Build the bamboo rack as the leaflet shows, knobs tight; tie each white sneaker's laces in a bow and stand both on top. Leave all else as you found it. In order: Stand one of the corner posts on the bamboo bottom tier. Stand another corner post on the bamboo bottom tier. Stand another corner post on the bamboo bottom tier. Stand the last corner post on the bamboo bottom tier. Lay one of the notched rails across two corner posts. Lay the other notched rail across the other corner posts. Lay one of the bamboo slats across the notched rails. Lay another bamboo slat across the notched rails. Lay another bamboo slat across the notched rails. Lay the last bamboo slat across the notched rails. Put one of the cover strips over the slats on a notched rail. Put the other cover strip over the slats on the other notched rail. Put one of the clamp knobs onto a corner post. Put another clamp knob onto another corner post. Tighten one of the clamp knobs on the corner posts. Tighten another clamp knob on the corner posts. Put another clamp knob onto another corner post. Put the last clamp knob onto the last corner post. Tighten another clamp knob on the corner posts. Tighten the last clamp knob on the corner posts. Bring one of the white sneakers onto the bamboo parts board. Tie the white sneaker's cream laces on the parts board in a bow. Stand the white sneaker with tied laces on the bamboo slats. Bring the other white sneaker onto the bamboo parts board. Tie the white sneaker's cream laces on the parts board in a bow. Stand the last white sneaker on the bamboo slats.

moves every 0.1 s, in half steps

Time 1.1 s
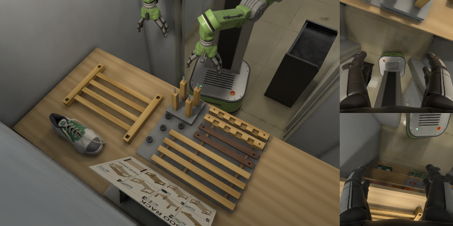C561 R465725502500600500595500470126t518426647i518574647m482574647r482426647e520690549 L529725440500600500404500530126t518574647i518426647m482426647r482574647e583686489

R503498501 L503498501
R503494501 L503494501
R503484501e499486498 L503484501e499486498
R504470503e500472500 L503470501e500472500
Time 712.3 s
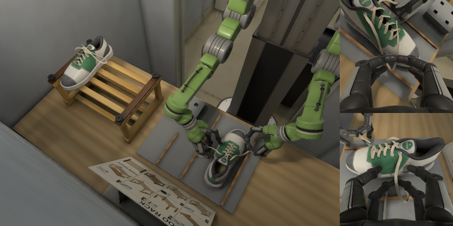C561 R531738340557573462445500417053t519462647i518531647m482507646r482493646e539685428 L570737346443581511493481598000t518506631i518494631m482469646r482537646e642687406

R490498507502500504500 L496488493502500499500
R480500513504500507500 L490476485505502497500
R477500516506500508500 L488468481508502498500
R475502517507500510500 L487468480506502499500
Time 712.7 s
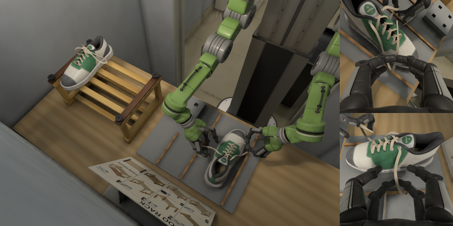C561 R528738342554576464445500417053t519462647i518531647m482507646r482493646e538684428 L568733343444582515494478597000t518504632i518494631m482469646r482538647e640686401

R475500517507500510500 L487468480505502497500
R477500516505500509500 L486468482505502497500
R477500516505500509500 L486468482505500497500
R477500516505500509500 L486468482507500496500
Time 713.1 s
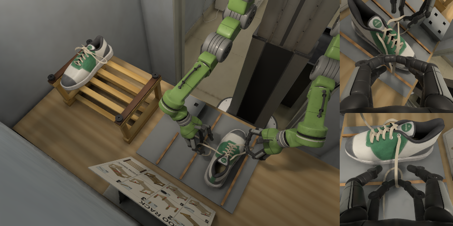C561 R522738346549581467444500417053t519462647i518531647m482507646r482493646e538683428 L565726339446582519494474596000t517504631i518494631m482469646r482538647e636683394

R476500515507500510500 L487468480507502496500
R474502516507500510500 L487468480506502499500
R474500516505500509500 L487470480506502499500
R479500515505500509500 L489472483505502497500
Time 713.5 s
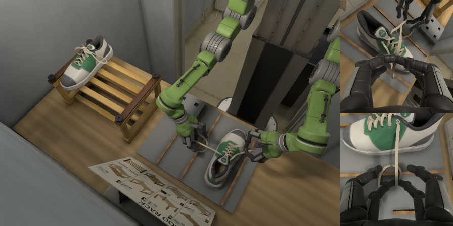C561 R517739349544585471444500417053t519462647i518531647m482507646r482493646e537682428 L562720334447582524495469595000t517503630i518493632m482469646r482538647e632679387

R488498511 L495482491
L499492498
hold
hold
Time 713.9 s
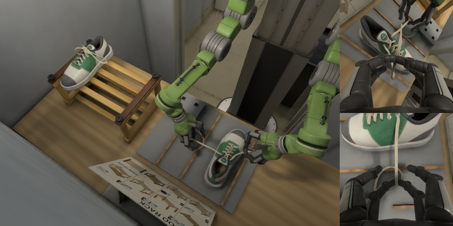C561 R515739350542587472444500417053t519462647i518531647m482507646r482493646e537682428 L561718333449582525495468595000t517503630i518493631m482469646r482538647e630678384

hold
hold
hold
R490500507502500504500 L502490495501502502500
R482502514504498507500 L503480489503504505500
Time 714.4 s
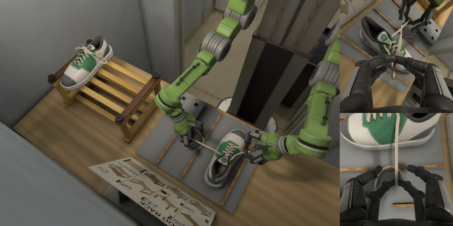C561 R513739351540587473445500417053t519462647i518531647m482507646r482493646e537682428 L561717332448581526496468595000t517503630i518493631m482469646r482538647e630678384

R477502516505498509500 L502474486503506505500e492496475
R477502516505498509500e497500499 L502474486503508505500e491502473
R476502515505500509500e497496499 L502474486503508505500e491502473
R476502515505500509500e495496498 L502474486503506505500
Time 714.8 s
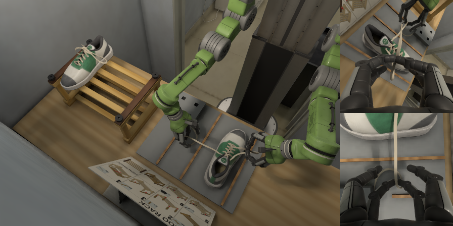C561 R509740354536590476445499416053t519462647i518531647m482507646r482493646e536682429 L561712329446579530502466594000t517503630i518493631m482469646r482538647e628677379

R479504515505498509500e495500498 L502474486502506504500
R479502515505498509500 L502474486501508506500
R477502516505498509500 L502474486501508506500
R477502516505498509500 L502474486503506505500
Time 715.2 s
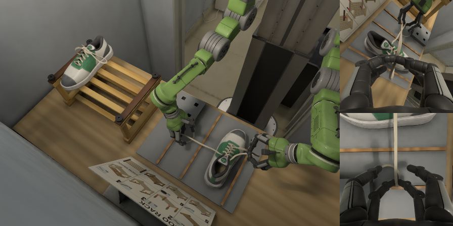C561 R503741357530593480447499415053t519462647i518531647m482507646r482493646e535682429 L561706325445576534509465593000t517503630i518494631m482469646r482538647e627674374

R477504516505498509500 L502474486503506505500
R481504515505500509500 L503478487502506504500
R488502511 L503486492499504503500
Le496530484
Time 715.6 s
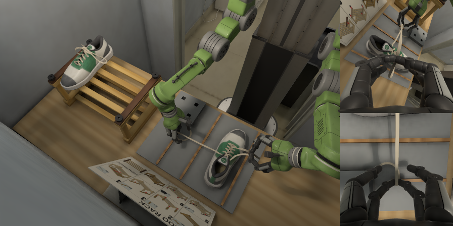C561 R499742360526595482447499415053t519462647i518531647m482507646r482493646e535682429 L561702323444574537513464592000t517503630i518494631m482469646r482538647e626671370

hold
L502498504500500500500
hold
Rm500502501r500497501
hold
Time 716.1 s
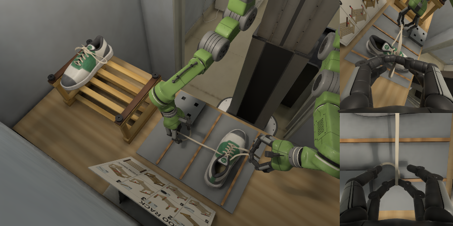C561 R499742360525595482447499415053t519462647i518531647m482508646r482493646e535682429 L561702323444574537513464592000t517503630i518494631m482469646r482538647e626672370

Rr500498501
hold
hold
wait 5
Rm500491495r500510495
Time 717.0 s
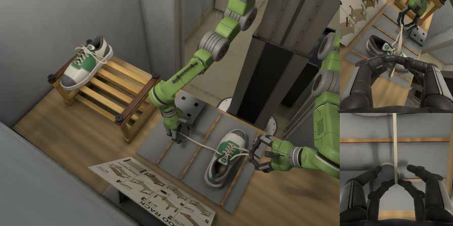C561 R499742360526595482447499415053t519462647i518531647m482509647r482491647e535682429 L561702323444574537513464592000t517503630i518494631m482469646r482538647e626672370

hold
Rm500491495r500509495
Rm500491495r500509495
Rm500491495r500509495
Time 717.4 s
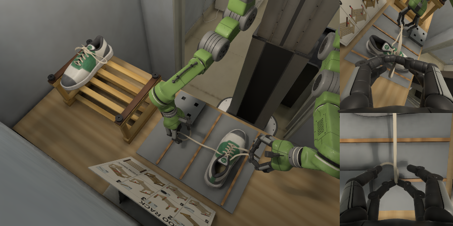C561 R499742360526595482447499415053t519462647i518531647m482506644r482494645e535682429 L561702323444574537513464592000t517503630i518494631m482469646r482538647e626672370

Rm500491495r500509495
Rm500491495r500509495
Rm500491494r500509494
Rm500491494r500509494
Rm500490494r500510494
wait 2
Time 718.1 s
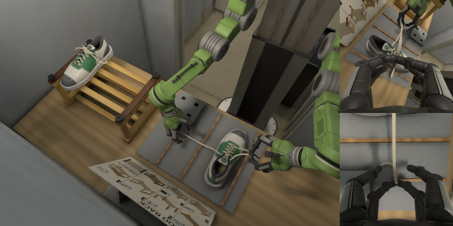C561 R499742360526595482447499415053t519462647i518531647m482505642r482494642e535682429 L561702323444574537513464592000t517503630i518494631m482469646r482538647e626672370

R499476498495490498500 L504490498501500502500
R496452493489480497500 L505482497503500505500
R496436488484474495500 L507478496503500505500
R496432488482472496500 L510478497503502505500
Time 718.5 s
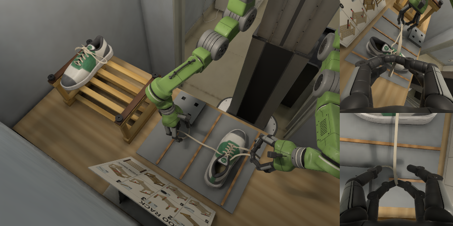C561 R499734358530593479457493410053t519462647i518531647m482505642r482494642e533679428 L562700322442572538514463592000t517503630i518494631m482469646r482538647e626670369

R494428489481472494500 L512474496503502505500
R494428489481470494500 L510472497504500507500
R495428487482468496500 L509470495504500507500
R499430485480468497500 L509472495504500507500
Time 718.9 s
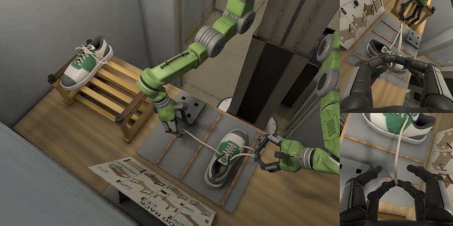C561 R498719355537589474477481404053t519462647i518531647m482505642r482494642e529672426 L564694321439569540516461591000t517503630i518494631m482469646r482538647e627667367

R504438478480464501500 L507474496505498506500
R509446473480458508500 L503476496508494503500
R513452469479456511500 L501476497509492500500
R515454468480456513500 L499478498508490498500
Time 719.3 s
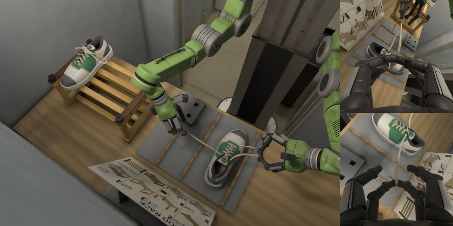C561 R499708350541587472503469405053t519462647i518531647m482505642r482494642e526667422 L564689320437565541514458589000t517503630i518494631m482469646r482538647e628665366

R515456468480458513500 L495482498508488498500
R515458468478456514500e492494471 L491486500509486495500
R513464469478456514500 L489490501508484494500
R513470469481456515500 L488494502510482493500
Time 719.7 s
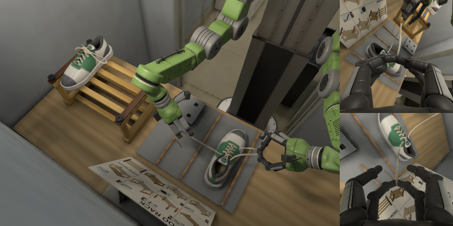C561 R501699343541587472535457417053t519462647i518531647m482505642r482494642e524665416 L563686319435565539505452588000t517503630i518494631m482469646r482538647e627666366

R515474468483456515500 L486494503510482493500
R517480468484456517500e501486470 L486496503509484491500
R516484469483458520500e503488471 L486496503509484491500
R517484468482458518500 L486496503510482493500
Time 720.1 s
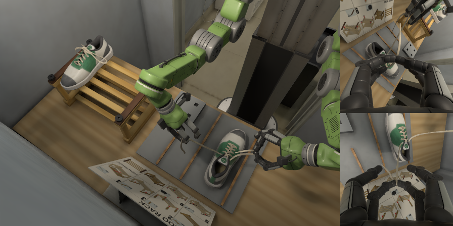C561 R504694335539589475568454442053t519462647i518531647m482505642r482494642e524662410 L559685319434567535489446583000t517503630i518494631m482469646r482538647e626666367

R517484467482456518500 L488496502510482493500
R518484466483456520500e506490468 L488494502507482492500
R525488460485458523500 L486494503507484492500
R531492455486460525500 L486496503509484491500
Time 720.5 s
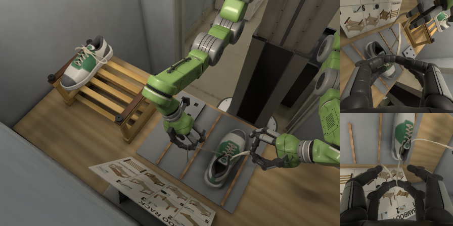C561 R508692327533591477588461473053t519462647i518531647m482505642r482494642e525660403 L556685319434569531476442577000t517503630i518493631m482469646r482538647e625666368

R532494454488462524500 L486496503509482491500
R531494459489468522500 L488496502508484494500
R519496476491480514500 L492496502504490495500
hold
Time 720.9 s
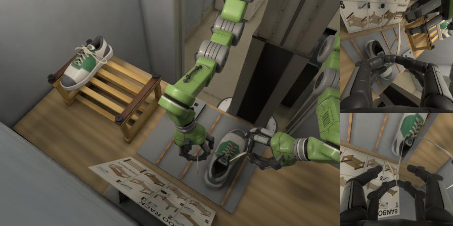C561 R513691318525594477596474496053t519462647i518531647m482505642r482494642e529662397 L553684319435570528465439571000t517503630i518493631m482469646r482538647e624666368

L500498504
L502500504500500500500
hold
hold
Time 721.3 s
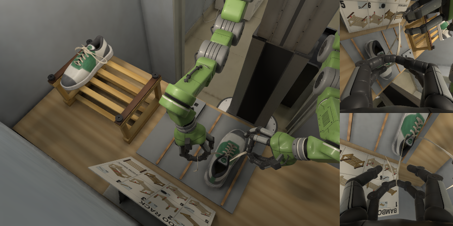C561 R513691318525594477596474497053t519462647i518531647m482505642r482494642e529662397 L553684319435571528464439571000t517503630i518493631m482469646r482538647e624666368

hold
hold
L500498504
hold
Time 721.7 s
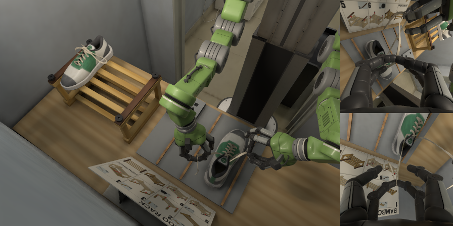C561 R513691318525594477596474497053t519462647i518531647m482505642r482494642e529662397 L553684319435571528464439571000t517503630i518493631m482469646r482538647e624666368

hold
hold
hold
hold
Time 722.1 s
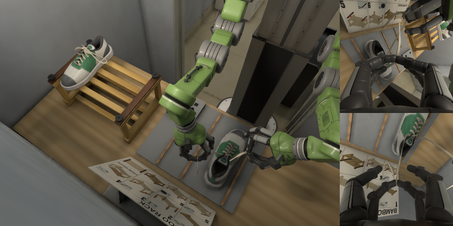C561 R513691318525594477596474497053t519462647i518531647m482505642r482494642e529662397 L553684319435571528464439571000t517503630i518493631m482469646r482538647e624666368

hold
hold
R484498508484484499500 L510492511506500508500
R467500515470468498500e488518511 L517488520510500515500e514524506
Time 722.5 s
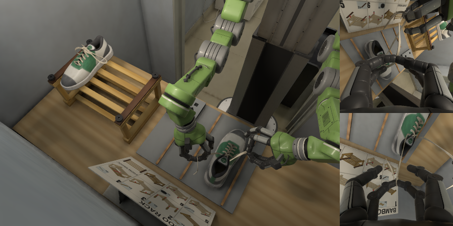C561 R512691318526593474596474502053t519462647i518531647m482505642r482494642e528663398 L554684320434569529465437570000t517503630i518493631m482469646r482538647e625667368

R464506521463462499500e482508518 L521488527512498519500e517532511
R468510525460462501500e490502523 L522490529515498519500e519532515
R473512525455464505500e493504531 L527496531515500521500e522532520
R477512525454466508500e498506530 L529502535515500521500e520534526
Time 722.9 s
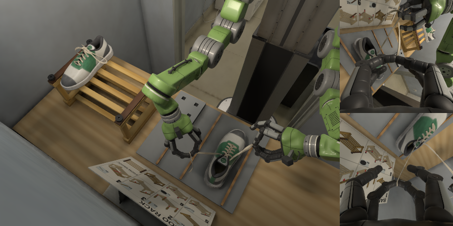C561 R506693322534584458592480535053t519462647i518531647m482506642r482494642e525666408 L558681326424556534474426563000t517503630i518494631m482469646r482538647e629674373

R480510526454468510500m500490495e499504530 L518502536515502521500e516536523
R482510525453470513500e502502530 L506502533515504521500e509534518
R483512515452474516500e504502529 L494502532514504522500e506528515
R488512502452476516500 L486500530514504522500
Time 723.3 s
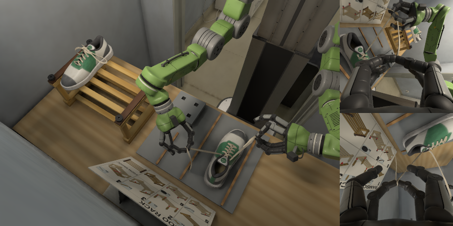C561 R502695325539571441582503558053t519462647i518531647m482506642r482495642e527668419 L560681333418540540487417554000t517503630i518494631m482469646r482538647e632681378

R494518471455482512500 L474500529514506522500
R502522443458488506500 L466500526513508520500
R512524426461492502500 L460502523513508520500
R522524425465496502500 L460502523513506520500
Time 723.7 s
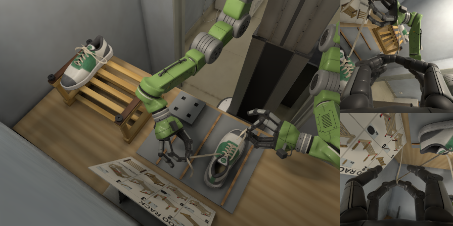C561 R501699315542553426574527561053t519462647i518531647m482506642r482495642e526676419 L553681338415523548502411546000t517503630i518494631m482469646r482538647e631684379

R530524428475502499500 L463502524511506521500
R535526432482506496500 L465504525510506520500
R539532437486508494500 L465506525512506519500
R544536441488508495500 L469506523511504517500
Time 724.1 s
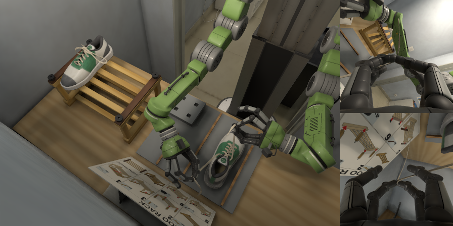C561 R507705300541540418576534555053t519462647i518531647m482506642r482495642e527680414 L545682343415506553517409538000t517503630i518494631m482469646r482538647e630687380

R543534448491508496500 L470506520510504515500
R537528458491506496500 L472508516509504513500
R525516478 L485504510506502511500
R512504494
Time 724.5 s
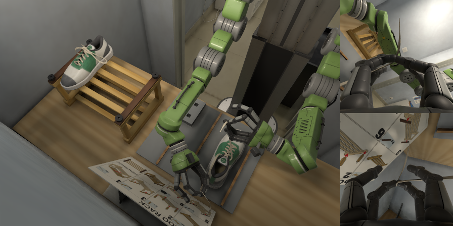C561 R514711290539534415579535550053t519462647i518531647m482506642r482495642e530683410 L540683346417495555527409532000t517503630i518494631m482469646r482538647e628689380

R505498502 L502498504500500500500
hold
hold
L501500502
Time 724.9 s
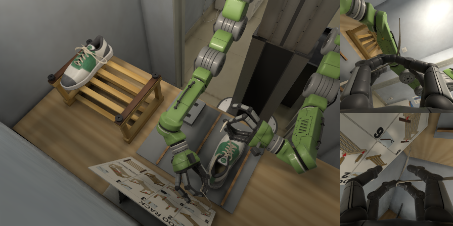C561 R514710291539534414579535550053t519462647i518531647m482506642r482495642e530684410 L540683346417495555527409532000t517503630i518494631m482469646r482538647e628689380

hold
hold
hold
hold
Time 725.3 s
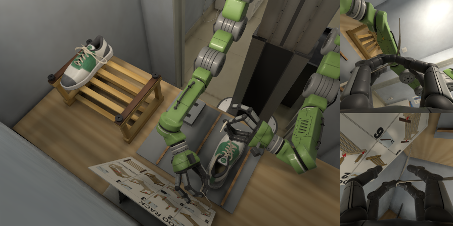C561 R514711290539534414579535550053t519462647i518531647m482506642r482495642e530684410 L540683346417495555527409531000t517503630i518494631m482469646r482538647e628689380

hold
hold
hold
hold
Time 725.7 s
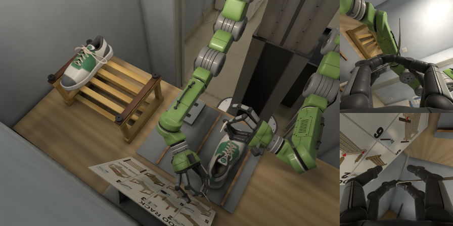C561 R514710290539534414579535550053t519462647i518531647m482506642r482495642e530684410 L540683346417495555527409531000t517503630i518494631m482469646r482538647e628689380

hold
hold
hold
R510488506500500487500 L508500498481498512500
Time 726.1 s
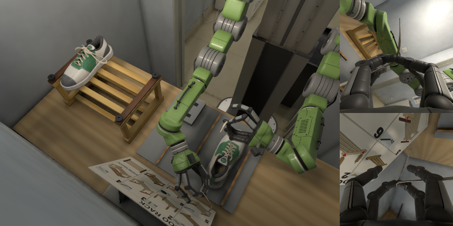C561 R514710290539534414579535550053t519462647i518531647m482506642r482495642e530684410 L540683346417495555527409531000t517503630i518494631m482469646r482538647e628689380

R517476511499498471500 L515502494461498525500
R519474515501496463500 L520504499453498531500
R518478518502494461500 L523506506453498531500
R516482519503492458500 L522510511455498530500
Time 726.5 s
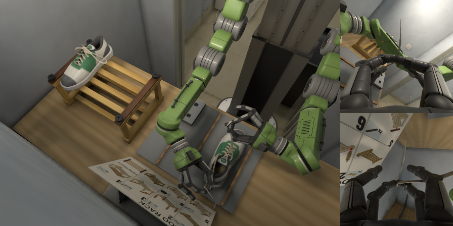C561 R518706293548525416584515552053t519462647i518531647m482506642r482495642e530684411 L544684346417495555542429557000t517503630i518494631m482469646r482538647e630691381

R515486519505490457500 L521512514455498530500
R515488519507490456500 L518516513453498531500
R514490522507490456500 L517518511452498529500
R514494522507488458500 L519520510454498528500
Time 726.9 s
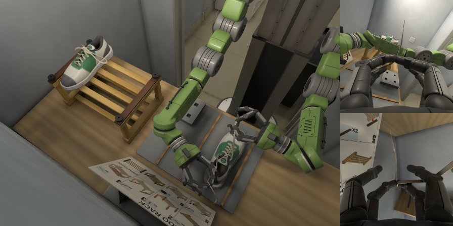C561 R522703297559511420581486557053t519462647i518531647m482506642r482495642e527684411 L548687348417495555553463577000t517503630i518494631m482469646r482538647e632694384

R512494523508486460500 L518520509455498530500
R514498522514486461500 L515522503453498531500
R514502522519488463500 L512522501453498531500
R515506524523488466500e491490491 L511524499456498532500
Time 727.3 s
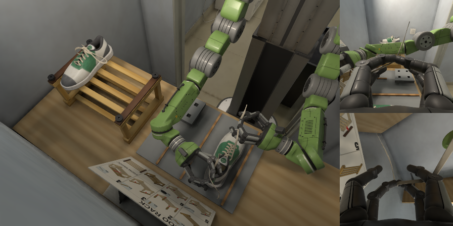C561 R524702301566501425570462561053t519462647i518531647m482506642r482495642e525683409 L550691349417494555555498583000t517503630i518494631m482469646r482538647e633697385

R515506524525488465500e491488491 L512524496456498532500
R515506524526488467500e492492493 L511524494454498533500
R515508524526486468500e496508497 L508526494453496531500e498508492
R514508527526486468500 L505524493455496530500
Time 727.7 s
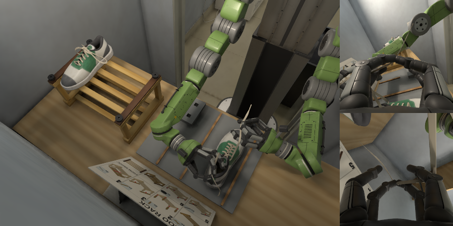C561 R528705306573496431549433556053t519462647i518531647m482506642r482495642e525683409 L553698347417492555548542577000t517503630i518494631m482470646r482538647e633699384

R515508528528486467500 L504524491455496530500
R515508528529488469500e499508503 L503524487453496531500m500499500e497504490
R515508528531488473500 L502524486453496531500
R514510531532488475500 L503524485452496529500
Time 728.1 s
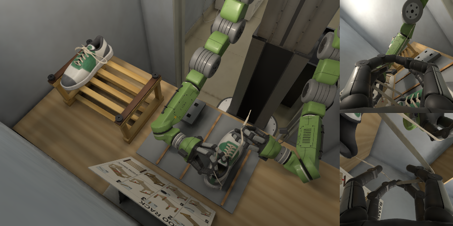C561 R531707312577492437527414543052t519462647i518530647m482506642r482495642e525685410 L553703344417491555531574559000t517503630i518494631m482470646r482538647e632701382

R512510532535488475500 L502522483451496527500
R513510534535488475500 L502520481451496527500
R511510535535488477500 L499518480451496527500
R510510533533488476500 L498518479451496527500
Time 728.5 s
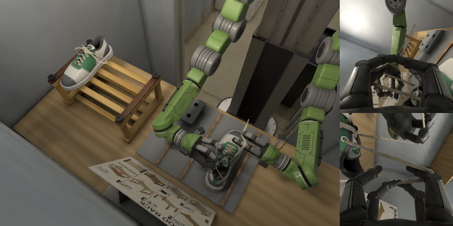C561 R533709318581493441508403521051t519462647i518529647m482506642r482495642e526685413 L553708340417493556512595530000t517503630i518494631m482470646r482538647e631702377

R509510531526490476500 L497518477454496528500
R508510528512492471500 L497516477473496534500
R506508524500494469500 L497512481494496537500
R506504515496496479500 L499506489502496526500
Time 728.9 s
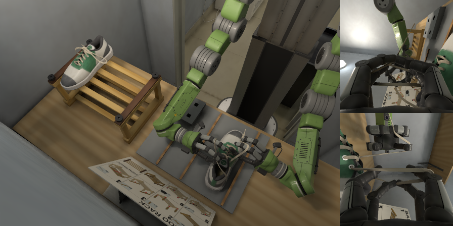C561 R535711324581482445486402511051t519462647i518529647m482506642r482495642e525686413 L552711335418483555487599511000t517503630i518494631m482470646r482538647e628703371

R504502507498498492500
R502498504
L502498504
hold
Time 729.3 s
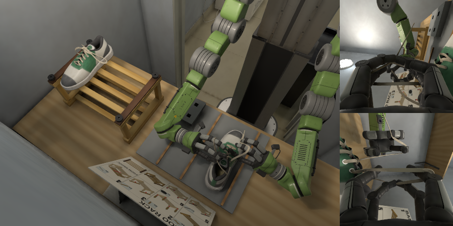C561 R535711325581479446482402512052t519462647i518530647m482506642r482495642e525686412 L552711334419479554482598511000t517503630i518494631m482470646r482538647e628703370

hold
hold
R509502513497500504500 L494500488502502499500e490476476
R517506525494502505500e516514523 L487502475505502497500e491474473
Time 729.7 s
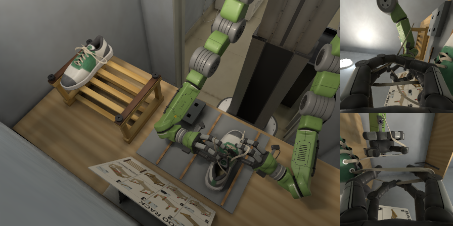C561 R535712325581479446483402512052t519462647i518530647m482506642r482495642e525686413 L552712333419479554483598512000t517503630i518494631m482470646r482538647e627701368

R519516524497502508500e521520527 L483502468504502495500e482474453
R517522516501500511500 L482506469504502495500
R517516511504498507500 L481506472497500495500
L484520486494498492500
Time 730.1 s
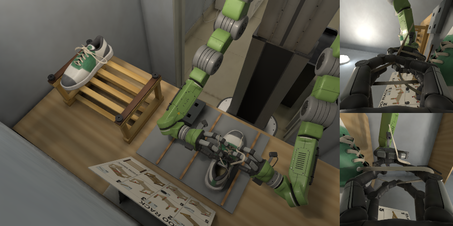C561 R539715328582484445490401514052t518462647i518530647m482506642r482495642e529689417 L548714327419481555487598515000t517503630i518494631m482470646r482537647e624697360

L494516497495498494500
hold
Lr500504499
Lr500506499
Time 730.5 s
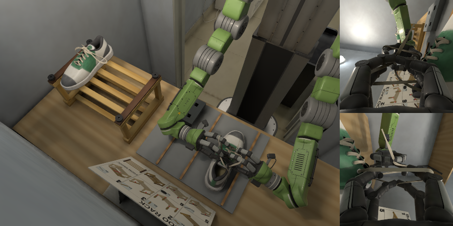C561 R539715328582484445490401513052t519462647i518530647m482506642r482495642e529689417 L547716326418484555489599513000t517503630i518494631m482470646r482535647e623697359

Lm500489500r500501499
Lm500488500r500499500
Lr500498501
L501498502500500500500
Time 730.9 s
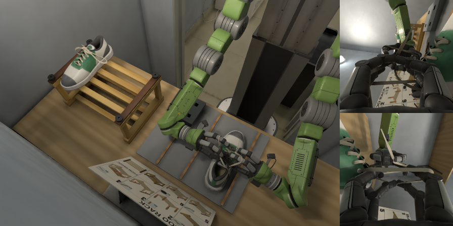C561 R539715328582484445490401513052t519462647i518530647m482506642r482495642e529689417 L547716326418484555490599513000t517503630i518493631m482465647r482532646e623697359

hold
hold
hold
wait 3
Rt500505500i500509500
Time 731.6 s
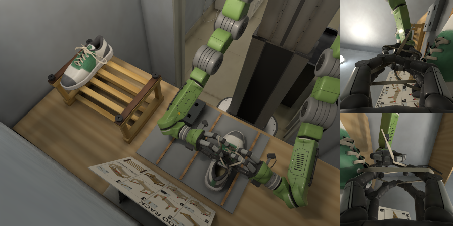C561 R539715328582484445490401513052t519462647i518530647m482506642r482495642e529689417 L547716326418484555490599513000t517503630i518493631m482464647r482532647e623697359

Ri500513500
hold
Ri500508500
hold
